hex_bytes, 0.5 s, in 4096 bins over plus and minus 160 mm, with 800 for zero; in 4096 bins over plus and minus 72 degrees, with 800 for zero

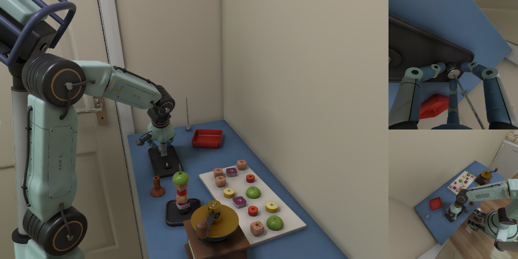R -151 571 1028, -10 89 43, -21 -45 87, 35, tips 0 -26 147, 22 13 147, -22 13 147. Base. Camera 605, -2 44 90, 100 5 0

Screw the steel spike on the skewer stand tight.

7EB80F7FC7FEAF821EBD7800800800800800800800800800800800800
